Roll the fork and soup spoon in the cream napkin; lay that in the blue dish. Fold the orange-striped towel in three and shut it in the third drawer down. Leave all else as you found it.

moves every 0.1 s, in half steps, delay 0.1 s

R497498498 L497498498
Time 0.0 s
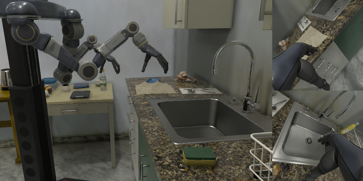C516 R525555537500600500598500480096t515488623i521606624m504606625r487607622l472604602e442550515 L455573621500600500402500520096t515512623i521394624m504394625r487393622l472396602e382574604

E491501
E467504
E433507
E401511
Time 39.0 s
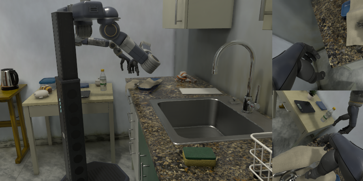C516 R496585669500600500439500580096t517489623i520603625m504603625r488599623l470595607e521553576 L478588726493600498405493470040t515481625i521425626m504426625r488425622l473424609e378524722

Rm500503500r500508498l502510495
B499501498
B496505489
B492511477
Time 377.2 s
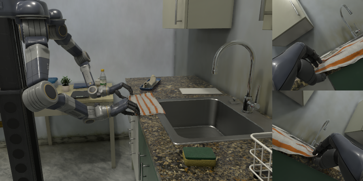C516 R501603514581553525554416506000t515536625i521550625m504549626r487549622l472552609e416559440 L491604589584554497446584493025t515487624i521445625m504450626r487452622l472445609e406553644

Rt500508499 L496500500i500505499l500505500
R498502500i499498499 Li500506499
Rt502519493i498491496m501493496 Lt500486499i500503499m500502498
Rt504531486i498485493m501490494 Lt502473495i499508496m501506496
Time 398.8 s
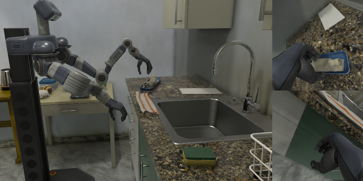C516 R473633558504599509599495512032t515523624i521571625m504571625r487571622l472573609e439560475 L515578639500600500401500488042t515482625i521425625m504425626r488425621l472422609e440585645

R498540500e500540500 Le516512501
R498540500e502540500 Le516510501
R498540502e502542502 Le514510499
R498538502e502540502 Le514510499
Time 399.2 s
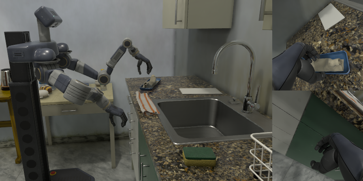C516 R473642558504599509599495512032t515523624i521571625m504571625r487571622l472573609e439569475 L515578639500600500401500488042t515482625i521425625m504425626r488425621l472422609e443588645

R500538500e502540500 Le514508501
R498540500e500540500 Le514508501
R498538500e500540500 Le512508499
R498536500e502538500 L496500500e510508499
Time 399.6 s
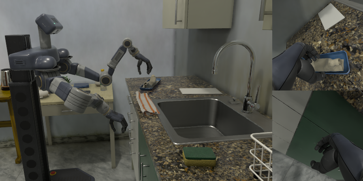C516 R473651558504599509599495512032t515523624i521571625m504571625r487571622l472573609e439578475 L515578639500600500401500488042t515482625i521425625m504425626r488425621l472422609e446590645

R498534500e502536500 Le510508499
R498532502e502536500 Le508506498
R498530502e502532502 Le506504498
R498528502e502530502 Le506502498
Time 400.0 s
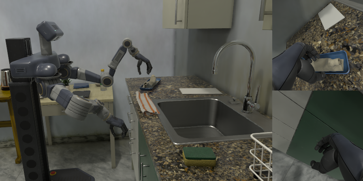C516 R473658558504599509599495512032t515523624i521571625m504571625r487571622l472573609e439585475 L515578639500600500401500488042t515482625i521425625m504425626r488425621l472422609e448591644

R498528500e500528500 Le504504498
R498524500e500526500 Le504504500
R500522500e502522500 Le504502500
R498518500e500520500
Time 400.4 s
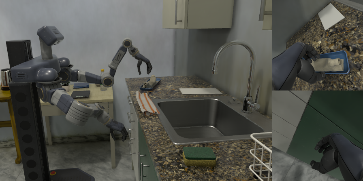C516 R473664558504599509599495512032t515523624i521571625m504571625r487571622l472573609e439591475 L515578639500600500401500488042t515482625i521425625m504425626r488425621l472422609e449592644

R498514502e500516502 Le502502498
R498514502e502514502 Le502502498
R498512500
R498508500e500508500 Le500502500
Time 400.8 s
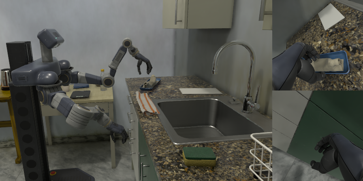C516 R473668558504599509599495512032t515523624i521571625m504571625r487571622l472573609e439594475 L515578639500600500401500488042t515482625i521425625m504425626r488425621l472422609e449592644

R498506500
hold
hold
R497498544500500498500
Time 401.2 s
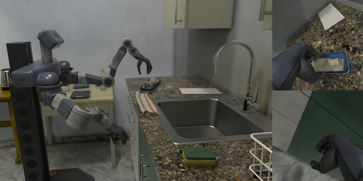C516 R473669558504599509599495512032t515523624i521571625m504571625r487571622l472573609e439595475 L515578639500600500401500488042t515482625i521425625m504425626r488425621l472422609e449592644

R495498588502500494500e558546571
R492500606502500494500e565548592
R494498604502500494500e556542597
R492496604502498494500e546536599
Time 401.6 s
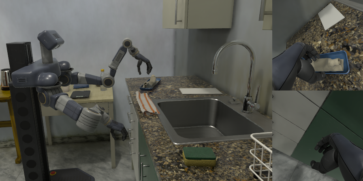C516 R473669576507599511599492512032t515523624i521571625m504571625r487571622l472573609e451604493 L515578639500600500401500488042t515482625i521425625m504425626r488425621l472422609e449592644

R492498602502498492500e538532602 L496500500
R492498602504500492500e530524604
R492498602504500494500e520522601
R494498602502500494500e514516601
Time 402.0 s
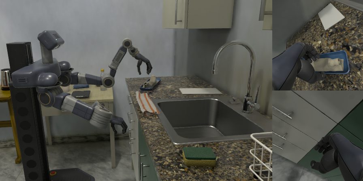C516 R472668598512598513598486512032t515523624i521571625m504571625r487571622l472573609e458610516 L515579639500600500401500488042t515482625i521425625m504425626r488425621l472422609e449592644

R494500602502500494500e506516601
R494502600504498492500e498512598
R496508598504498492500e493508594
R503524592505500486500e483514591
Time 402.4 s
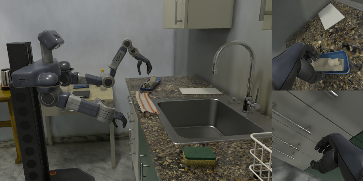C516 R471669621516598515597482513032t515523624i521571625m504571625r487571622l472573609e458612538 L515579639500600500401500488042t515482625i521425625m504425626r488425621l472422609e449592644

R509544583505500480500e473524585
R516566567506498472500e466532574
R521580553506498468500e458538568
R526586544506500468500e450542565
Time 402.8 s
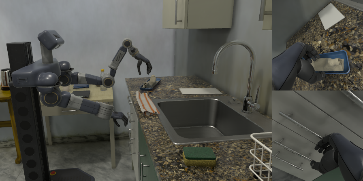C516 R474680638532593518593466512032t515523624i521571625m504571625r487571622l472573609e451619555 L515579639500600500401500488042t515482625i521425625m504425626r488425621l472422609e449592644

R524584535504500470500e442544563
R515552519503500480500e460528540
R506516504 L498498498
hold
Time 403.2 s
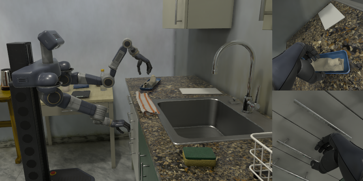C516 R479693645547586519586450511032t515523624i521571625m504571625r487571622l472573609e443624565 L515579639500600500401500488042t515482625i521425625m504425626r488425621l472422609e449592644

hold
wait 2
R500500498
R502500496
hold
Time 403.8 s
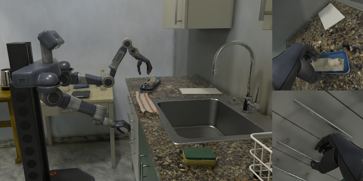C516 R479694645547586520586450511032t515523624i521571625m504571625r487571622l472573609e443625564 L515579639500600500401500488042t515482625i521425625m504425626r488425621l472422609e449592644

hold
hold
R506516504
R516534509
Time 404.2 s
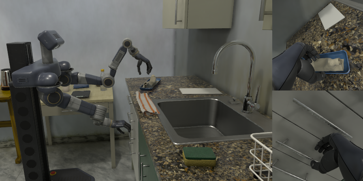C516 R480695645547586520586450511032t515523624i521571625m504571625r487571622l472573609e442625565 L515579639500600500401500488042t515482625i521425625m504425626r488425621l472422609e449592644

R518538509
R518534507
R518532507
R518530507
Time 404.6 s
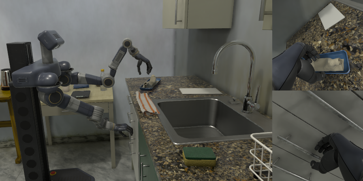C516 R485703647547586520586450511032t515523624i521571625m504571625r487571622l472573609e436629570 L515579639500600500401500488042t515482625i521425625m504425626r488425621l472422609e449592644

R510518503
hold
hold
Rt500504500i500497500m500497500r500495500l500496500
Ri500496500m500496500r500494500l500495500
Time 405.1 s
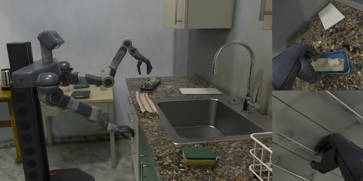C516 R486706648547586520586450511031t515524624i521570625m504570625r487570622l472572609e433630571 L515579639500600500401500488042t515482625i521425625m504425626r488425621l472422609e449592644

Rt500504500i500496500m500496500r500494500l500495500
Rt500504500i500496500m500496500r500494500l500495500
Ri500496500m500496500r500494500l500495500
Rt500503500i500496500m500496500r500494500l500495500
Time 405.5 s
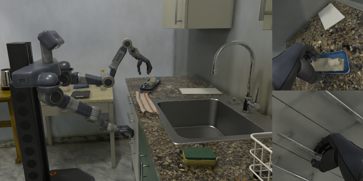C516 R486706648547586520586450511020t515529624i521565625m504564625r487562622l472565609e433630571 L515579639500600500401500488042t515482625i521425625m504425626r488425621l472422609e449592644

Rt500503500i500496500m500496500r500494500l500495500
Rt500504500i500496500m500496500r500494500l500495500
Rt500504500i500495500m500496500r500499499l500495500
Rt500504500i500495500m500496500l500495500
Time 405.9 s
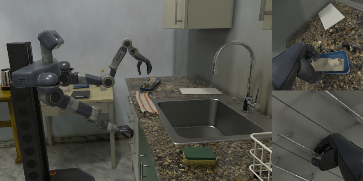C516 R486706648547586520586450511011t516533624i521560625m504559625r487557622l472559609e433630571 L515579639500600500401500488042t515482625i521425625m504425626r488425621l472422609e449592644

Rt499504500i500495500m500496500l501500500
Rt499504500i500495500m500496500l501501500
Rt500504500i500500499m500496500
Rt500501500i500498499m499500500
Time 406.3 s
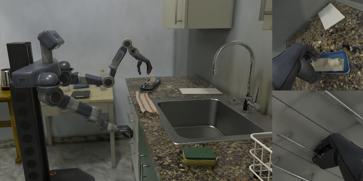C516 R486706648547586520586450511004t515536625i521557626m504555626r487558621l473559609e433630571 L515579639500600500401500488042t515482625i521425625m504425626r488425621l472422609e449592644

Rt501512495i499491497m500498498r501499500l500499500
Rt503524489i499484494m501494496r501497499
Rt504531484i499480491m501491495r501496499l500498499
Rt504529485l500497499
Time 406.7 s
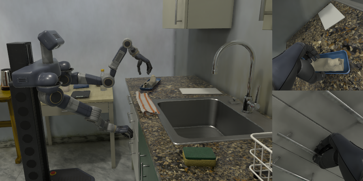C516 R486706648547586520586450511000t515540623i519555625m504554624r488556621l473559609e433630571 L515579639500600500401500488042t515482625i521425625m504425626r488425621l472422609e449592644

Rt504528486m500493497
Rr500497499
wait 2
R486492495
R470490492
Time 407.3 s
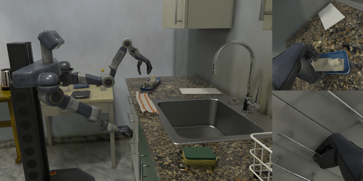C516 R486706648547586520586450512000t514540623i517555625m504553624r488555621l472558609e433630571 L515579639500600500401500488042t515482625i521425625m504425626r488425621l472422609e449592644

R447490489500500504500
R431490486500502508500e517496483
R419490485499502510500e513498487
R415490485499502512500e507502488
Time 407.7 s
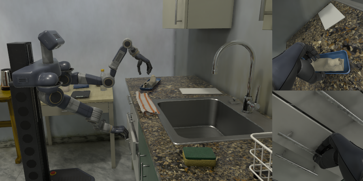C516 R473706646543588519588454512000t515540623i517554625m504553624r488555621l472558609e436630568 L515579639500600500401500488042t515482625i521425625m504425626r488425621l472422609e449592644

R413490485501502512500e503504490
R413490485499502512500e498506494
R413490485499502512500e496508496
R413490485499502512500e492510498
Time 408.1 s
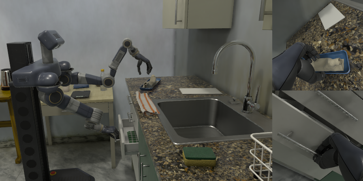C516 R454706644534592518592463513000t515540623i517554624m504553624r488555621l472558609e435632567 L515579639500600500401500488042t515482625i521425625m504425626r488425621l472422609e449592644

R413492485499502512500e490510501
R415492485499502512500t503529486i503482492m501495498l500498500e488510503
R425492486499502510500e486508503
R437490488500502508500e486508505
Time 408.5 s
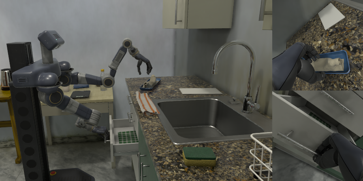C516 R435706641526595517595472513000t515539623i517554624m504553624r488554621l472558609e431634568 L515579639500600500401500488042t515482625i521425625m504425626r488425621l472422609e449592644

R449492489e486506507
R457492489502502500500t502523490i503486494m500497498
R474492493t500508497i501495498m500499499r500499500l500499500
Rt500499500i499501500m500501500r500501500l500501500
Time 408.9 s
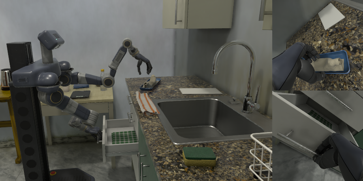C516 R424706640524596517596474513000t515539624i520554625m505552624r488554621l472557609e428635569 L515579639500600500401500488042t515482625i521425625m504425626r488425621l472422609e449592644

Rt500498500i498502500m500503500r500503500l500502500
Rt500498500i499503500m500504500r500504500l500502500
Rt500497500i499503500m500505500r500504500l500502500
Rt500489500i500513500m500513500r500508500l498512500
